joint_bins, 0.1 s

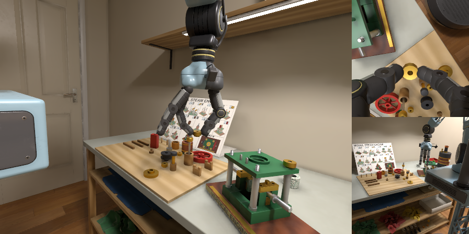R joints 47 23 42 131 -26 35 -122, 517 -82 1000, -1 1 -100, -72 70 1, 19, tips 0 -22 176, 30 99 175, 0 20 178, -30 100 175. Torso joints 547. Camera 132 -349 1096, 73 66 -15, 68 -74 5

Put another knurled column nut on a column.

139 129 132 125 126 133 105 6 128 128 128 128 128 128 128 128 128 128 128 128 128
